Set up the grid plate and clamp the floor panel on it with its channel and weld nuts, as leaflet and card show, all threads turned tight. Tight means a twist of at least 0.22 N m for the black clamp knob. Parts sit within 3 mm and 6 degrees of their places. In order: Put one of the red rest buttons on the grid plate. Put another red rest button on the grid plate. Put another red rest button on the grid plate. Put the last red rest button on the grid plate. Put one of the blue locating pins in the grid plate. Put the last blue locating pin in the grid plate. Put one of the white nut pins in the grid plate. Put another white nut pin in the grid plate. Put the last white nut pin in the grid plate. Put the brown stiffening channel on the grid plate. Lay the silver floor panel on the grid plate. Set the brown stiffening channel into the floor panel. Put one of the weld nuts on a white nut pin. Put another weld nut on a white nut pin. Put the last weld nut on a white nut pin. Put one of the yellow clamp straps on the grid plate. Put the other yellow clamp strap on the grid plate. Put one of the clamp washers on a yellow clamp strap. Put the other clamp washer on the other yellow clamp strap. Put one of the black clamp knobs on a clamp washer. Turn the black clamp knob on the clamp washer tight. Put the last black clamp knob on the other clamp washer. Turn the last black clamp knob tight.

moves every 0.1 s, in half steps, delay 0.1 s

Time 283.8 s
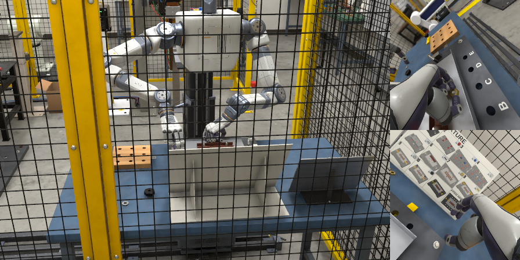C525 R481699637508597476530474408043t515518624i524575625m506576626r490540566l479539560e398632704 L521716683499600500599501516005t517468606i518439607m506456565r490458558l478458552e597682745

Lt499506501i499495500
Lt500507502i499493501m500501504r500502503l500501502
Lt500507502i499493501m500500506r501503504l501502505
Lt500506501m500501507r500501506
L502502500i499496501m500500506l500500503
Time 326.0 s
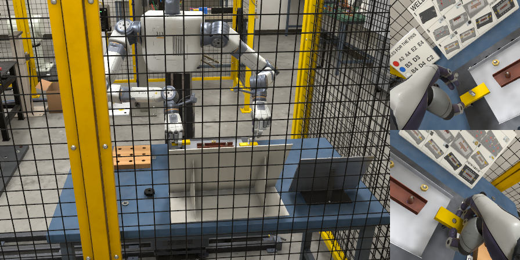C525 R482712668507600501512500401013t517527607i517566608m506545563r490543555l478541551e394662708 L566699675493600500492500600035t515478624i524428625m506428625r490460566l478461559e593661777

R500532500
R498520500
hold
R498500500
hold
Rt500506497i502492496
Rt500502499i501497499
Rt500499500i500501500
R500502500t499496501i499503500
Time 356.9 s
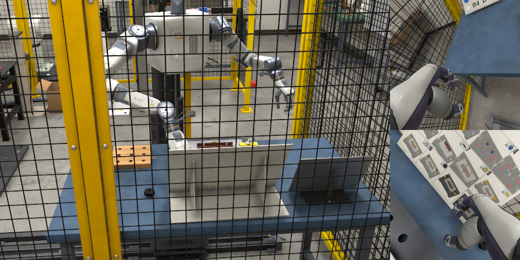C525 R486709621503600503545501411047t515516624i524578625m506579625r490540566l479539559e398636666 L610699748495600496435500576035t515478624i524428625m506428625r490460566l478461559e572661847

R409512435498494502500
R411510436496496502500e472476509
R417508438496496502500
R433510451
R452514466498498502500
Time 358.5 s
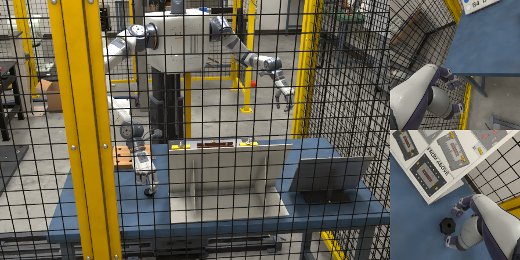C525 R455721599500600500547500412048t515515624i524578625m506579625r490540566l479539559e391634669 L610699748495600496435500576035t515478624i524428625m506428625r490460566l478461559e572661847

R500520500
hold
hold
R500500500
Rt500505500i500495500m500495500
hold
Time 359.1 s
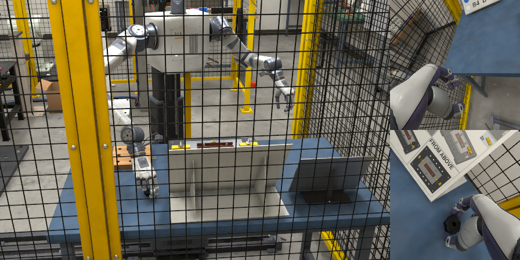C525 R455725599500600500547500412048t515516624i524578625m506579625r490540566l479539559e392635669 L610699748495600496435500576035t515478624i524428625m506428625r490460566l478461559e572661847

Rt500505500i500495500m500495500
Rt500504500i500495500m500495500
Rt500504500i500495500m500495500
Rt500499500i500499500m500495500
Rt500505499i500497499m500498499r500500499
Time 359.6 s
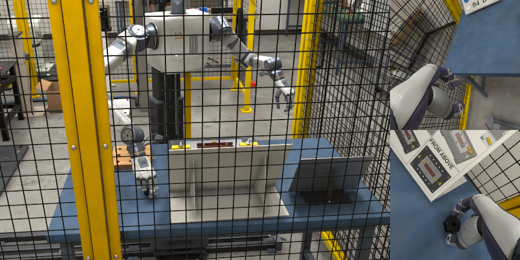C525 R455725599500600500547500412036t515520625i524572626m506571625r490540566l479539559e392635669 L610699748495600496435500576035t515478624i524428625m506428625r490460566l478461559e572661847

Rt501517496i499492498m500494498r500500497l500500498
Rt502528492i499487497m500490496
Rt503530491i498486497m499488496r500500497l501500497
R500496500i498485496m499487495r500500497
R500482500m499486495l501500498
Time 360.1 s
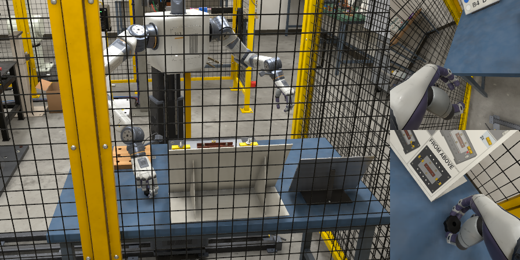C525 R455725599500600500547500412033t515523624i524571625m506571625r490540563l479539557e391635669 L610699748495600496435500576035t515478624i524428625m506428625r490460566l478461559e572661847

R504464502r500500497l500500498
R517452513r500500497l500500498
R531450524
R548462534r500501497l500501498
R558476541e508496494
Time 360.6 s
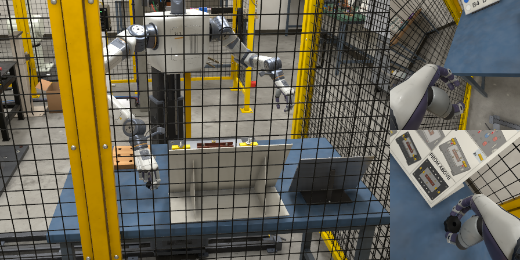C525 R460715602500600500547500412033t515523624i524570625m506570625r491540559l479539554e389632669 L610699748495600496435500576035t515478624i524428625m506428625r490460566l478461559e572661847

R573486554e516504491
R585484562r499501498l500501498e527512487
R594484567e537518484
R596484567500498500500
R596484569
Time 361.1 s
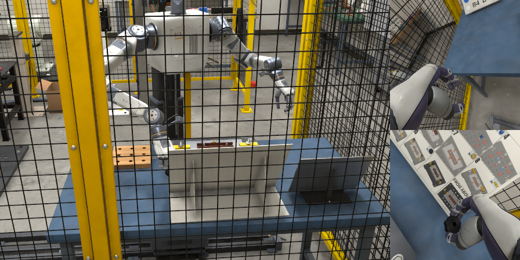C525 R480710617500600500547500412033t515523624i524570625m506570625r490542556l478541551e396635666 L610699748495600496435500576035t515478624i524428625m506428625r490460566l478461559e572661847

R596486569r500502499l500501500
R594484567e565520481
R594486569
R596484569500498500500
R596484569
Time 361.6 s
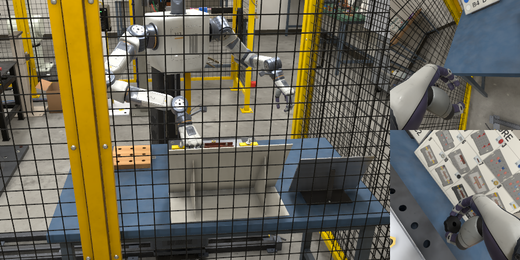C525 R505707635500600500548500412033t515523624i524570625m506570625r490543555l478542551e413641662 L610699748495600496435500576035t515478624i524428625m506428625r490460566l478461559e572661847

R596484569e590518489
R594486569e594514493
R594484567e596514499
R596484569500498500500e600516507
R594484569e601514513
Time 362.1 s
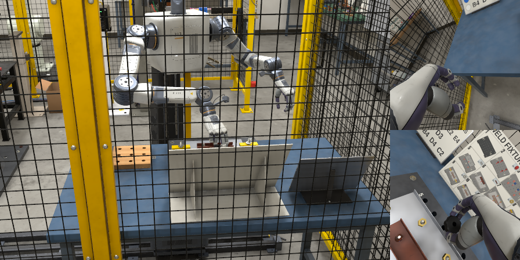C525 R529702652500600500548500412033t515523624i524570625m506570625r490543555l478542551e437646661 L610699748495600496435500576035t515478624i524428625m506428625r490460566l478461559e572661847

R594484567e603510519
R594484569e601506523
R589484566e597502527
R573488554
R552494537
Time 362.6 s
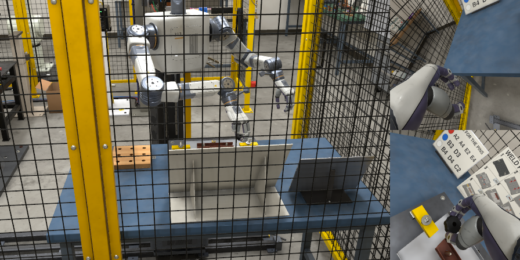C525 R551699668500600500549500413033t515523624i524570625m506570625r490543555l478542551e458647666 L610699748495600496435499576035t515478624i524428625m506428625r490460566l478461559e572661847

R531508522500498500500
R517516513
R508514506
hold
hold
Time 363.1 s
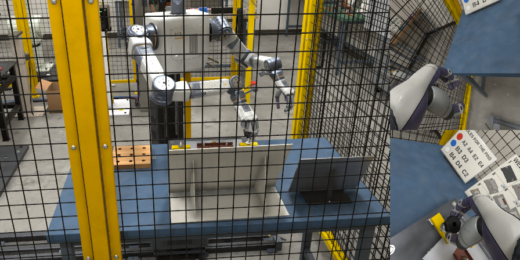C525 R559700674500600500550500413033t515523624i524570625m506570625r490543555l478542551e467648670 L610699748495600496435500576035t515478624i524428625m506428625r490460566l478461559e572661847

hold
R500504500500500502500
R500506500
R500510502500500502500t501528491i498485496
R500514502
R500518500
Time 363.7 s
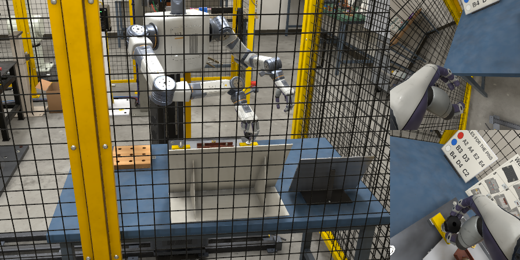C525 R559701674499600500550501413033t515523624i524570625m506570625r490543555l478542551e467649671 L610699748495600496435500576035t515478624i524428625m506428625r490460566l478461559e572661847

R500520500500504500500
R500514500500524500500
R500506500500548500500e537512528
R500500500500570502500e556502535
R500500500500580502500e566490539
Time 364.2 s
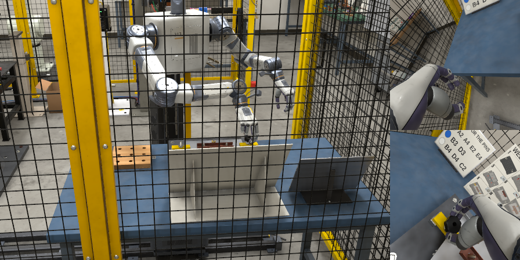C525 R559705674499600500535501406033t514523624i524570625m506570625r490543555l478542551e471652674 L610699748495600496435500576035t515478624i524428625m506428625r490460566l478461559e572661847

R500502500500586500500e570480539
R498502500500584500500e570474539
R498500502500576502500e562472537
R498500502500564502500t504528491m500486495e552470531
R500500502500536500500
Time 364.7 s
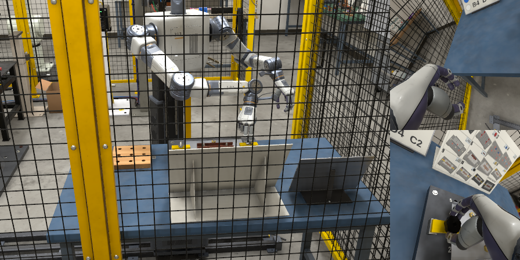C525 R559705674499600501459500409033t514523624i524570625m506570625r490543555l478542551e490645685 L610699748495600496435500576035t515478624i524428625m506428625r490460566l478461559e572661847

hold
R500500500502502500500
hold
hold
R500500502t502521494i498488497m500490496
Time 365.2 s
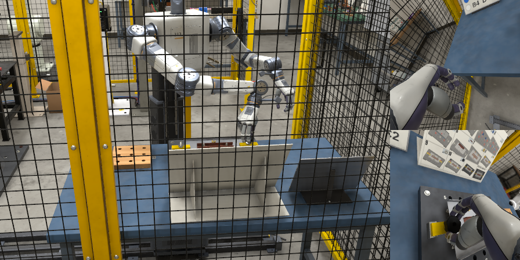C525 R559705674499600501449501414033t515523624i524570625m506570625r490543555l478542551e492644686 L610699748495600496435500576035t515478624i524428625m506428625r490460566l478461559e572661847

Rt500507499i499496499m500496499
Rt500499500i500501500m500501500
Rt500497500i500503500m500503500
Rt500495500i500505500m500505500
Rt500492500i500507500m500508500r500498504l501498503
Rt500495500i500506500m500506500l500499503
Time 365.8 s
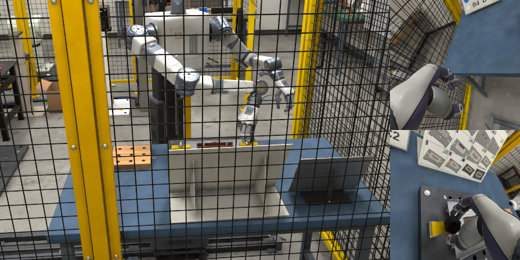C525 R559705674499600502449501414041t515519624i524575625m506575625r490543556l478542551e492645686 L610699748495600496435500576035t515478624i524428625m506428625r490460566l478461559e572661847

Ri500503500m500503500r500498507l501498505
R502500494500498500500i499500500r500500504l500499503
R511498471498488498500m500499500r500500503
R515496447496476498500t500501500i500499500r500500502l500500502
R505496440498472498500r500500502e480482467
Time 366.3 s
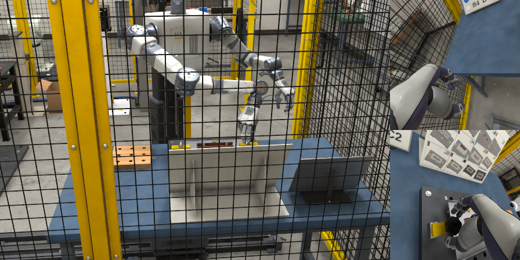C525 R560705672499600501452501412049t515515624i523579625m506579625r490541562l478540556e491644686 L610699748495600496435500576035t515478624i524428625m506428625r490460566l478461559e572661847

R487498443500470498500r500500502e462486454
R468500460500470500500t499506500r500500502l500500502e445492447
R455502480500470500500t496508500
R455502512500470500500t491506500r500499501
R464502538500468500500t489500500r500499501l501499501
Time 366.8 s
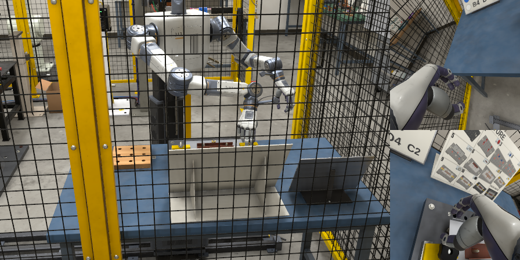C525 R556704661500600500478500402043t522521624i524578625m506578625r490541565l478540559e479641673 L610699748495600496435499576035t515478624i524428625m506428625r490460566l478461559e572661847

R493502554500466500500t490494500
R519504557500468502500t494491500
R546504544500468502500t498490500
R559502521500470500500t502491501e525508521
R558500491500470500500t506494501e517506515
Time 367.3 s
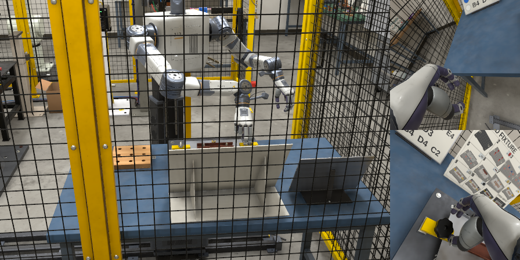C525 R557705671500600500504500400046t506517623i524578625m506578625r490540566l479539560e478642673 L610699748495600496435500576035t515478624i524428625m506428625r490460566l478461559e572661847

R547500470500470500500t509499501e508498506
R524500453500470498500t508504500e489488487
R501502448500470498500t505508500
R476502457500470500500t501511500
R457504474500470500500t494511500
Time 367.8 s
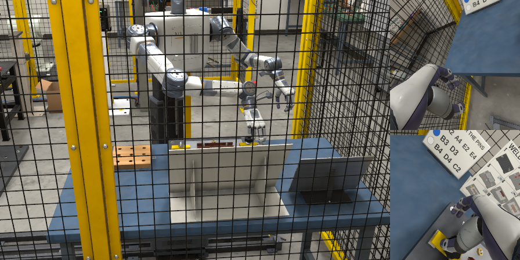C525 R567704664500600500533500406055t525508624i524578625m506578625r490540566l479539560e476641671 L610699748495600496435500576035t515478624i524428625m506428625r490460566l478461559e572661847

R448504499500470500500t491508500
R451506528500468500500t487498501
R475506555500468500500t488491501e471498485
R505506566500468502500t491486502
R535504556500468502500t496486501
